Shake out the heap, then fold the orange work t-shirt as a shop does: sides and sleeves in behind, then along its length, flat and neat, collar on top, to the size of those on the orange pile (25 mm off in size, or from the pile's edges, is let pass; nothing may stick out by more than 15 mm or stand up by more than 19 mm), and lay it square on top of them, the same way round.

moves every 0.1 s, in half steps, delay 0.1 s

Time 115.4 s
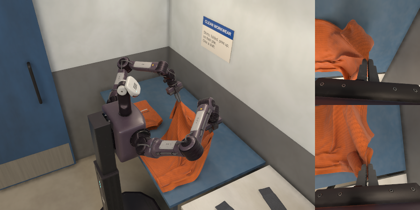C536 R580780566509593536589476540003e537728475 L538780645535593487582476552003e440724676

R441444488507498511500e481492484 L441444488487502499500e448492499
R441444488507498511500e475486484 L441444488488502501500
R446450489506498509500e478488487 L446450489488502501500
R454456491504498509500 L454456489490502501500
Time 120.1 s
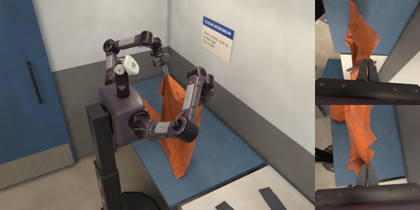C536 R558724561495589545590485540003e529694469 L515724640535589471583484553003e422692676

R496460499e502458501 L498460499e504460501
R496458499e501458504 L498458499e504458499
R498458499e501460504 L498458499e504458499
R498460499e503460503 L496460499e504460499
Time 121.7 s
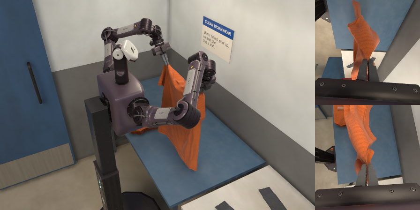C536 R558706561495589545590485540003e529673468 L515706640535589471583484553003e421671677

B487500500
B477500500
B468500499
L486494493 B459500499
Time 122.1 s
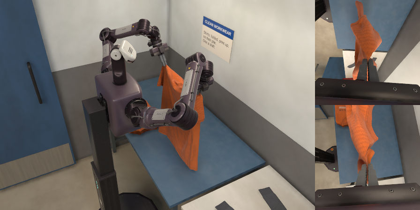C536 R553706558495589545590485540003e524674465 L510707637535589471583485553003e416672674

B451500499
B445500499
B440500499
B437500499
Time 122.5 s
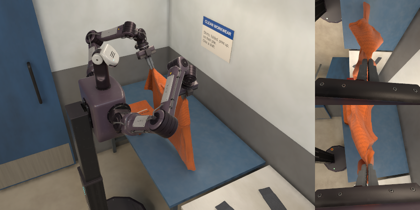C536 R531706546495589545590484540003e505674454 L489706625535589471584484553003e398672664

B434500499
B434500498
B434500498
B436500499
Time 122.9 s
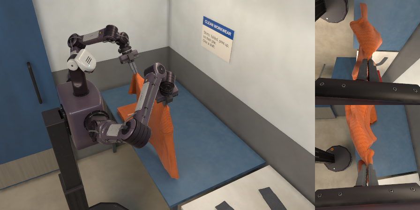C536 R506706531496589545590485540003e479673441 L464706611535589471584484552003e374671650

B440500499
B445500499
B451501499
B459501499
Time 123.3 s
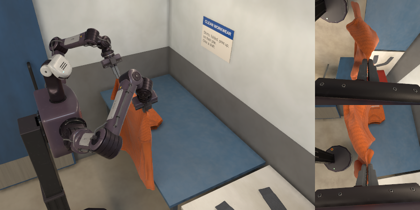C536 R482706518496589545591484539003e455673428 L441706598535589471584484552003e351671637

B467500499
B476499500
B485500500
hold
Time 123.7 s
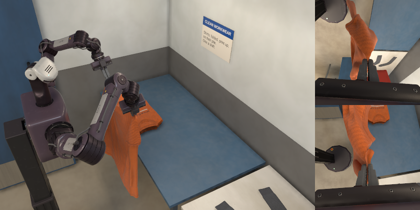C536 R470706512496589545591484539003e442673420 L429706592535589471584484552003e337671630

hold
hold
hold
hold
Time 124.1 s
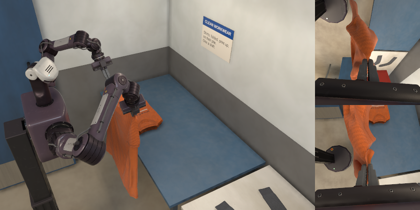C536 R472706513495589545591485539003e441673420 L430707593534589471584485552003e336671630

hold
hold
hold
hold
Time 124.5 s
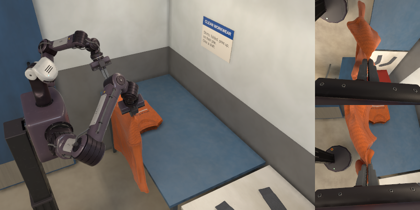C536 R470706512496589545591484539003e440674419 L428706592535589471584484552003e336671630

hold
hold
hold
hold
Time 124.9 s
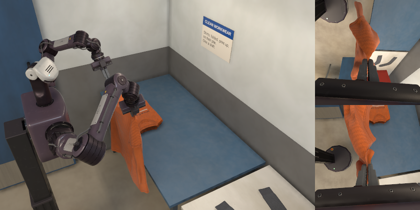C536 R471706512496589545591485539003e440673420 L429706592535589471584484552003e336671630

hold
hold
hold
hold
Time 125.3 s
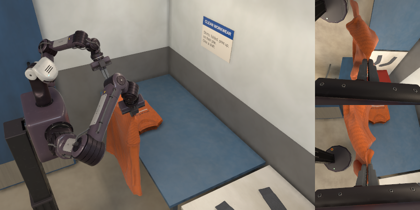C536 R470706512496589545591484539003e440673420 L429706592535589471584484552003e336671630

hold
hold
hold
hold
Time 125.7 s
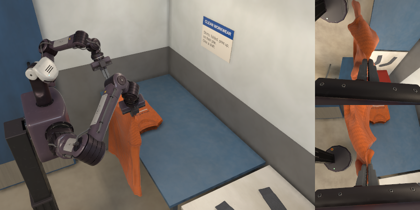C536 R471706512496589545591485539003e440673420 L429706592535589471584484552003e336671630

hold
hold
hold
hold
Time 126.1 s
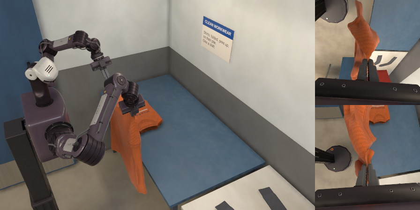C536 R471706512496589545591485539003e440673420 L429706592535589471584484552003e336671630

hold
hold
hold
hold
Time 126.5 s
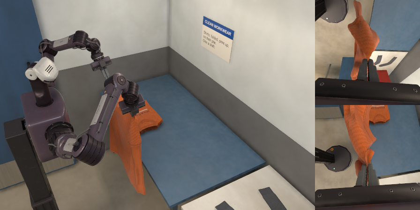C536 R471706512496589545591485539003e440673420 L429706592535589471584484552003e336671630

hold
hold
hold
hold
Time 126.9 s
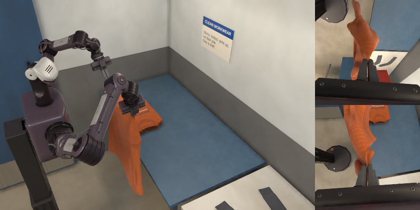C536 R471706512496589545591485539003e440673420 L429706592535589471584484552003e336671630

hold
hold
hold
hold
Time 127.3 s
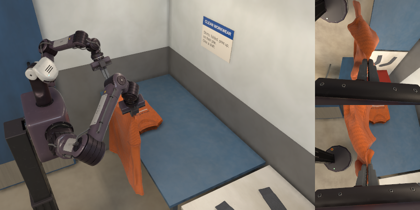C536 R471706512496589545591485539003e440673420 L429706592535589471584484552003e336671630

hold
hold
hold
hold
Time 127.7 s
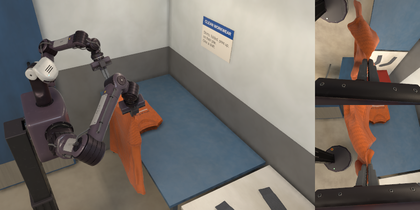C536 R471706512496589545591485539003e440673420 L429706592535589471584484552003e336671630

hold
hold
hold
hold
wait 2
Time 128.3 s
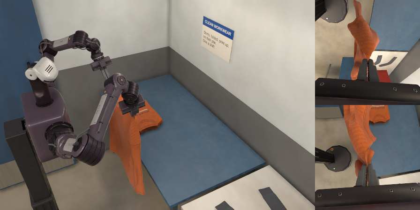C536 R471706512496589545591485539003e440673420 L429706592535589471584484552003e336671630

R496500499 L496502499
R496508499e501508502 L496508499e502510499
R498518499e501520504 L498518499e504520499
R498528499e503528503 L498528499e504528499
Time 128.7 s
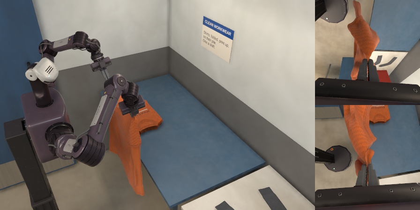C536 R470707512496589545591485539003e440674419 L429707592535589471584484552003e336672630

R498536499e502534501 L498536499e504534501
R498544499e502542499 L498544499e502542501
R498550499e504546501 L498548499e502546501
R496546499e502544501 L496546499e502544501
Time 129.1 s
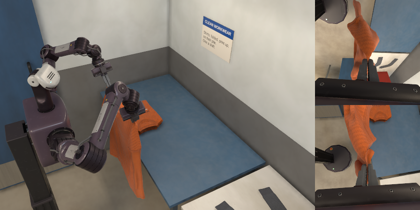C536 R471717512496589545591485539003e440682419 L429717592535589471584484552003e336680630

R496540499e501538504 L496540499e502540499
R496538499e501538504 L496538499e502538499
R498538499e503538503 L498538499e504540499
R498540499e503540503 L498540501e504540501
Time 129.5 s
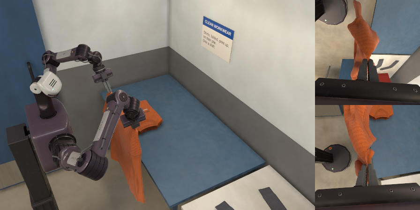C536 R470725512496589545591485539003e441692419 L429726592535589471584484552003e335690630

R498538501e501536504 L498536501e504538499
R498538501e501538504 L498538499e504538499
R498538499e503540503 L496540499e502540499
R498538499e501538502 L496538499e502540499
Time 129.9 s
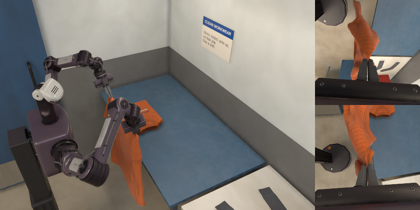C536 R471736512496589545591485539003e441701419 L429736592535589471584484552003e336699630

R496538499e501538502 L498538499e504540499
R496538499e503540503 L498538499e504540499
R498538499e503540503 L498540499e504540499
R498540499e501540502 L498540499e502540499
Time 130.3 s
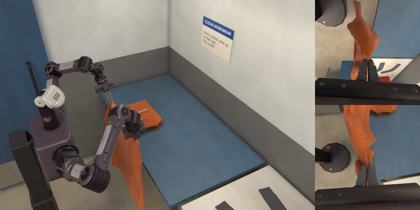C536 R470745512496589545591485539003e441711419 L429745592535589471584484552003e336708630

R498542499e501540502 L498542501e502542501
R498540499e502540501 L496540501e502540501
R498534499e501536504 L496534499e504536499
R498536499e501536504 L498534499e504538499
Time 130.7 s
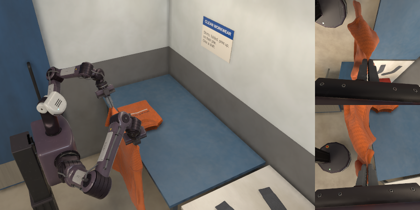C536 R471754512496589545591485539003e441720419 L429754592535589471584484552003e336718630

R496538499e501538504 L498538499e504538499
R498534501e501536504 L498534499e503536497
R498524501e500528506 L498524499e503530495
R498514499e499518504 L498514501e503520497
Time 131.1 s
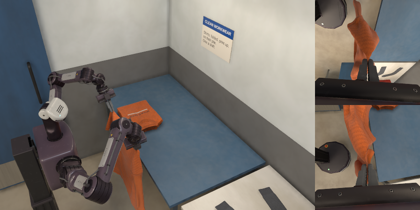C536 R471762512496589545591485539003e441728419 L429762592535589471584484552003e336726630

L496506501
hold
R496500499
L498500499
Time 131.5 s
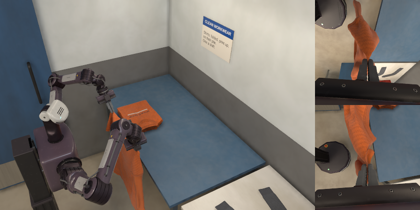C536 R470763512496589545591485539003e440731420 L429763592535589471584484552003e336729630

hold
hold
R499504498 L496504501
R499508496 L495508503
R500512494 L493514506
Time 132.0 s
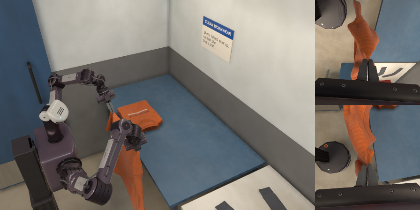C536 R471764512496589545591485539003e440731419 L429764592535589471584484552003e336729630

R502518493 L492518508
R504524493 L490522511
R504524491 L489524513
R504524491 L489526513
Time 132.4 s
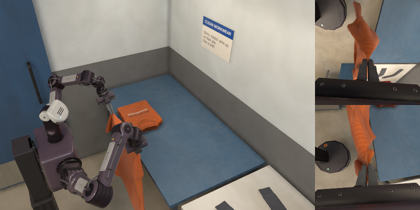C536 R472768511496589545591485539003e441734418 L427768594535589471584484552003e334732631

R504526491 L489524513
R504524491 L491522513
R502520491 L490520511
R500514494 L491514506
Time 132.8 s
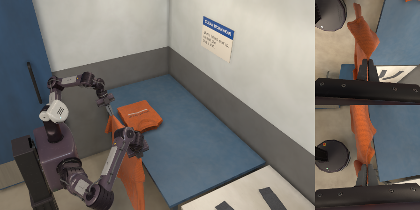C536 R473773509496589545591485539003e442738416 L426773597535589471584484552003e332736633

R501508496 L495508503
R499504496 L497504503
hold
hold
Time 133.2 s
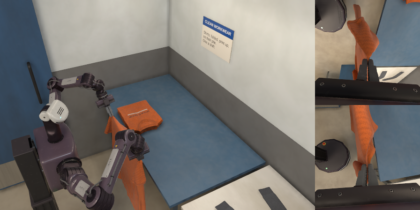C536 R473776508496589545591485539003e442740415 L425776598535589471584484552003e331738634

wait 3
L498498499
R497498497
hold
R498498499
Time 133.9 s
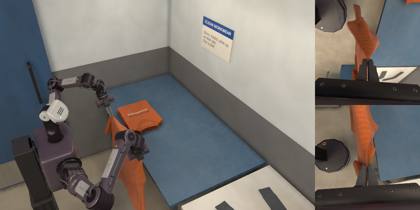C536 R473776508496589545591485539003e442740415 L425776598535589471584484552003e331738634

hold
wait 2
R495488497 L495490497
R479440491e483464506 L482440486e498472486
R465398486e459432509 L469398477e495448472
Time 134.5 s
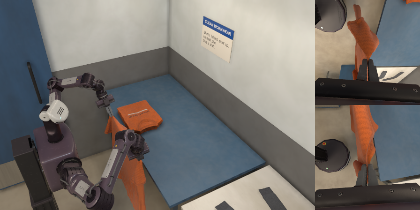C536 R473776508496589545591485539003e441739415 L425776598535589471584484552003e331738634

R470422489e465444509 L473422482e496460478
R494494500e493486504 L495494497e503492497
R548626525e532542498 L546624527e517542525
R583720542e554568502 L582720545e531570539
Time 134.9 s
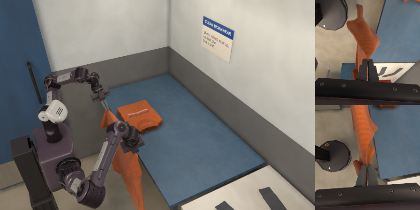C536 R468762506496589545591484539003e436730416 L420762595535589471584483552003e330731630

R560666534 L560668532e523548525
R510536506 L510538506
R445372471 L447372472
R409272451e449432503 L409272453e474432463
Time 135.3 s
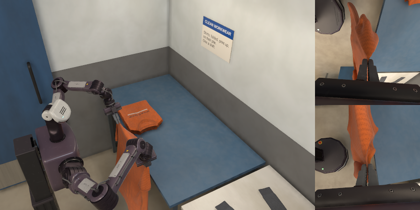C536 R481793513494589544591486539003e443740416 L433793602533589470584486552003e334740635

R429332465e460432514 L430332462
R484464496e495476514 L485464491
R558626532e536536503 L558626532
R593724548e554566502 L593724548
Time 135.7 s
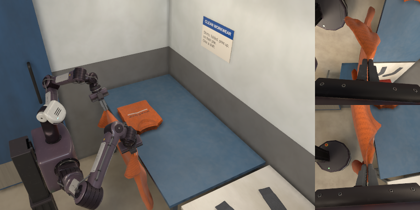C536 R467762505497589546591483539003e435731416 L419762594536589471584483552003e329732630

R560666534e537550501 L562666531
R512552505 L510552506
R467486484 L467488484
R453474477e496522485 L453474477
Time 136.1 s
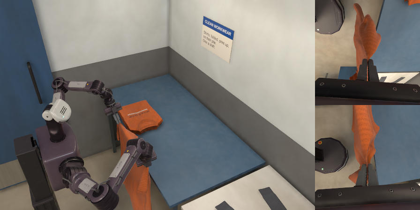C536 R482794513494589545591486539003e443740416 L434794602534589470584486552003e334741636

R474486486 L474484486
hold
R509504504
hold
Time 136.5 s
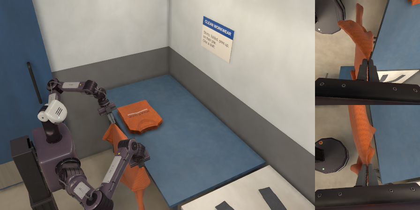C536 R475791509496589545591484539003e442743413 L427791598535589471584484552003e330742636

hold
hold
hold
hold
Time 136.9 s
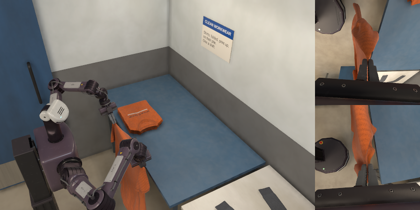C536 R475791509496589545591485539003e442744413 L428791599535589471584484552003e331742636

L501500502
R500500500
hold
hold
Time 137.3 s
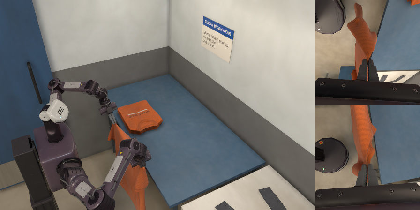C536 R476791510496589545591485539003e442743413 L428791599535589471584484552003e331742636

hold
hold
hold
hold
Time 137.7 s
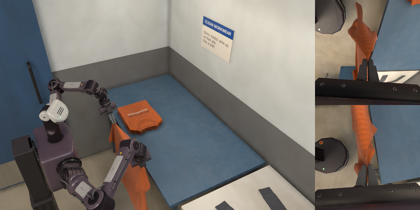C536 R475791510496589545591485539003e442743413 L428791599535589471584484552003e331742636

hold
hold
hold
hold
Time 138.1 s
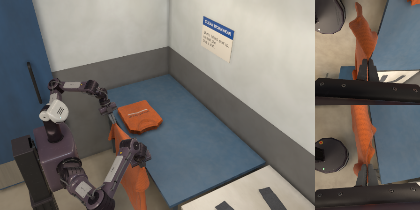C536 R476791510496589545591485539003e442743413 L428791599535589471584484552003e331742636

hold
hold
hold
hold
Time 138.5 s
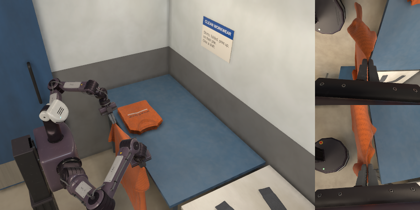C536 R476791510496589545591485539003e442743413 L428791599535589471584484552003e331742636

hold
hold
hold
hold
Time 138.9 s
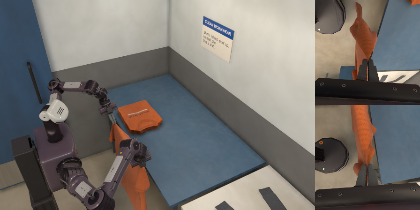C536 R476791510496589545591485539003e442743413 L428791599535589471584484552003e331742636

hold
hold
hold
hold
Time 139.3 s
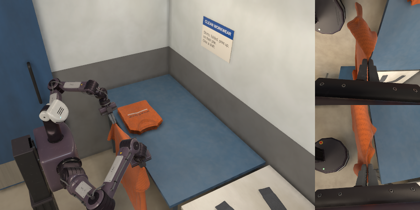C536 R476791510496589545591485539003e442743413 L428791599535589471584484552003e331742636

hold
hold
hold
hold
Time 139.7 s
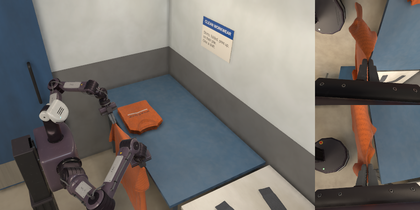C536 R476791510496589545591485539003e442743413 L428791599535589471584484552003e331742636

hold
hold
hold
hold
hold
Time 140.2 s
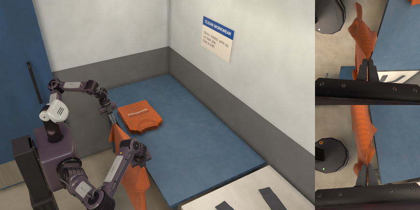C536 R476791510496589545591485539003e442743413 L428791599535589471584484552003e331742636

hold
hold
hold
hold
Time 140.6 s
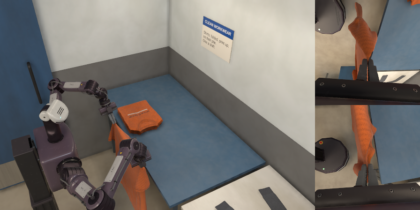C536 R476791510496589545591485539003e442743413 L428791599535589471584484552003e331742636

hold
hold
hold
R502508501499500498500 L502510501502500499500
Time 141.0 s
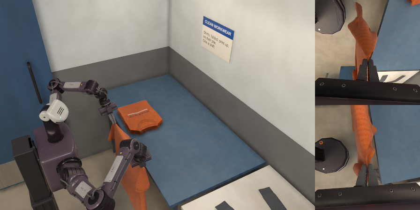C536 R476791510496589545591485539003e442743413 L428791599535589471584484552003e331742636

R505522505497500497500 L505522505
R511536510495500497500e518506512 L509536510504498501500
R516548512495500495500 L514548515507498502500
R518558514495500495500 L519558516509498502500
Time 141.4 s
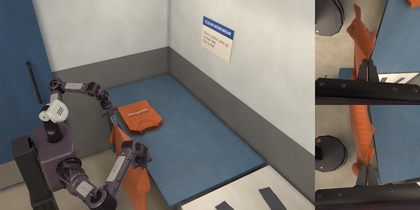C536 R478797511497590543590484540003e444744415 L430798601534590473584483552003e332743636

R521566515494500493500e526510520 L519566518511498501500
R521568515494500491500 L519568518511498501500
R522568515494502491500 L521568517509498502500e535496501
R527564518494502491500e531510533 L526564520511498501500e542500502
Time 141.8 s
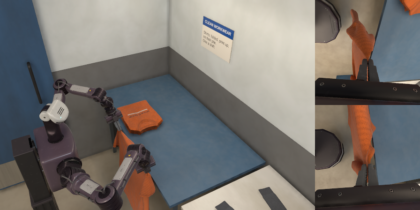C536 R483813515502592538589481541003e449746419 L435813604533592480583481552003e338744637

R532560521494500491500 L531560523510498499500e547514504
R537558523494500491500 L536558526510498499500e549516504
R540554525494502491500 L538556527512498499500e553508499
R537550521496502491500 L535548524510498499500
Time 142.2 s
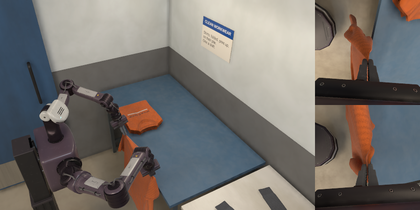C536 R491827520508594533588478541003e456747428 L443827610532594488583478551003e348745638

R532540519496502491500 L530540519508498500500
R522528513 L521530515508500500500
R515518509498500494500 L513520509506500498500
R507508504499500496500 L505508505
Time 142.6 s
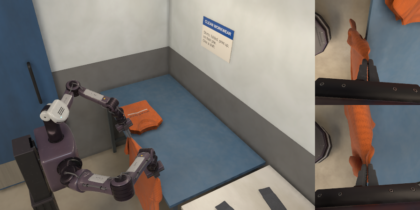C536 R497835524512594530588475541003e461747436 L449836614532594494583475550003e357747637

hold
R498498499
hold
hold
